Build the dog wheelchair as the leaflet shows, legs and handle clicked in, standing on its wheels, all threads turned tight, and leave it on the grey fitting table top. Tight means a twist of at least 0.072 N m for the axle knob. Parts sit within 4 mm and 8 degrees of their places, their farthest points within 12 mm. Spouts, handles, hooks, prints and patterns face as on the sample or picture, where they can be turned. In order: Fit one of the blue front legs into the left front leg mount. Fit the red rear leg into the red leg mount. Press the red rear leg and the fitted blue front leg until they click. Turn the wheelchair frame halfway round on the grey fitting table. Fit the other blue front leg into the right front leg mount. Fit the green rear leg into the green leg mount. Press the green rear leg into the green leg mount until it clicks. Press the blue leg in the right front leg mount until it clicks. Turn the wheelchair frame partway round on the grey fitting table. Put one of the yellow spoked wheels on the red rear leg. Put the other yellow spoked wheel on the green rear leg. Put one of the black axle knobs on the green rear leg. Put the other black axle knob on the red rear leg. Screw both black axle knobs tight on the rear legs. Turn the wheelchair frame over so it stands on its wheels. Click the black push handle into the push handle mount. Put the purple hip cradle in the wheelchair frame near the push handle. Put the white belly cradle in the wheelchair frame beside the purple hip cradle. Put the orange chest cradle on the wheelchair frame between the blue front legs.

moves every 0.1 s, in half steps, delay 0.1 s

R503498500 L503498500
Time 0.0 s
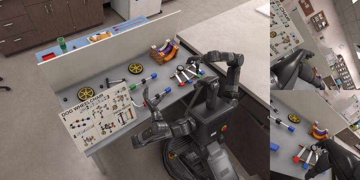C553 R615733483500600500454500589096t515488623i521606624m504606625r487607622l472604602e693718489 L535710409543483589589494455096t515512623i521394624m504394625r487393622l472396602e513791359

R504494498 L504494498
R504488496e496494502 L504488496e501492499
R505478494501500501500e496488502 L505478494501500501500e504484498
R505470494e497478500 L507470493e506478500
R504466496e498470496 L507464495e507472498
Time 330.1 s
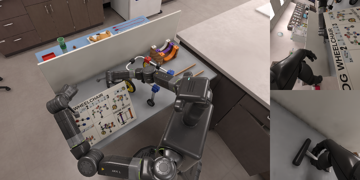C553 R460788491521598505478500598011t515534624i523559625m506559625r490541564l479539558e530715447 L408708397456582537450512414061t515491624i524416625m506416625r490460566l478461559e454705304

Ri499492497m500491496r500500497l501500497
hold
Rr500500497
Rt501516495r500501497l500500498
R501494499 Lt500497500i500503500m500503500
R501478499r500501497l500500498e496486504 L507496498500498497500t500495500i500505500m500505500
R501458499e503474514 L513494498500498494500t500495500
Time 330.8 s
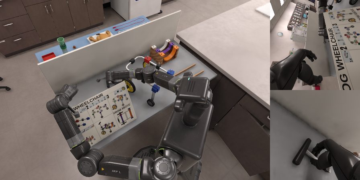C553 R460788490521598505478500598010t516534624i524559625m507559625r490541559l479539554e530715447 L408708397456582537450512414060t515491624i524416625m506416625r490460566l478461559e454705304

R500436500499500501500 L521492495499496489500t500496500i500502500m500502500
R494422500497498503500r500501499l500501499 L525492493499494483500t501484498i499507499m500507499r500500498l501499499
R482408499492496509500 L531490493498492479500t500497500i500502500m500501500r500500501l501500500
R470402497485492516500 L536490493497492476500t500488498i500507499m500507499r500499499l500499499
R466398490484488523500 L539490495497490476500t499507501i501498501m500498501r500500501l500500501
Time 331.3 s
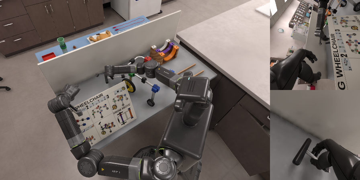C553 R458772491518598502477502597010t516534624i524559625m507559625r490542557l479540552e533707453 L413707397465587535456517412039t516478624i523424625m506424625r490460565l479461559e454705304

R468402479487486529500r499501499l500501499e528464528 L542492495496490478500i500498500
R472402472489486533500e540468531 L545490495496490478500
R479408470493486534500e541476529 L545490495496490478500
R485414472496486534500 L545490498495488476500i500499500
R487414475499486537500 L548490501495488476500
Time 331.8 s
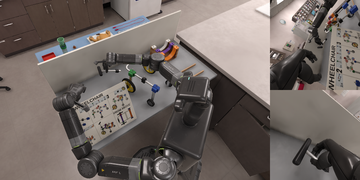C553 R449746485492599492464505593010t516534624i524559625m507559625r490543556l478541551e542698461 L425705396482594529469523408047t515484625i523422625m506422626r490460566l479461559e454706303

R492416482502488537500 L550492502493488478500
R497416486502490537500 L552492502493488478500
R501418493505490537500 L554492503492488479500
R504420498507492536500e545494516 L555492504492488479500
R507420507507494536500e546492515 L557492509492486479500
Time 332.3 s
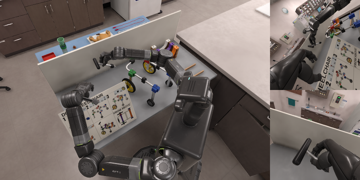C553 R445724481460591491454489588010t516534624i524559625m507559625r490543556l478541551e555696467 L439704397499597522485522404048t515485625i523422625m506422626r490460566l479461559e454706304

R510422512507494536500e547492513 L559494510493486480500
R515422519509496538500 L560494508493486480500
R521424524510498536500 L561496510492486479500
R524426530510500536500 L561498513492484479500
R527428536510502536500 L563498514493484480500
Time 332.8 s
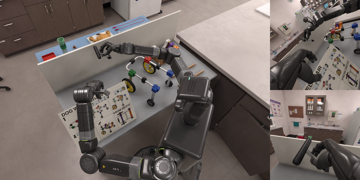C553 R447703486432573495458467585010t516534624i524559625m507559625r490543556l478541551e568695471 L455702400515598516501516401048t515485625i523422625m506422626r490460566l479461559e455707308

R530430541512504538500 L564498515494484483500
R535434545512506538500 L566500517492482482500
R539440549507508536500 L567502515492482482500
R544442553507512536500 L569502517494482483500
R547448556507514536500 L569504519496480483500
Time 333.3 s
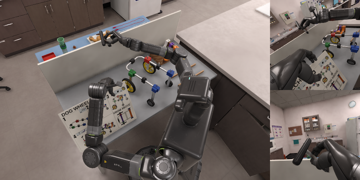C553 R455684499412547504476448582010t516534624i524559625m507559625r490543556l478541551e579697472 L473703405529595513519508402048t515485625i523422625m506422626r490460566l479461559e457708314

R549454556506516535500e522522496 L569506519496480483500
R552460558504518534500e521526495 L572508519496480483500
R555464555503520532500e514530494 L569512519498480485500
R558476552499522531500e512532492 L569516519499480486500
R560480550496524531500e510530492 L569518519501480484500
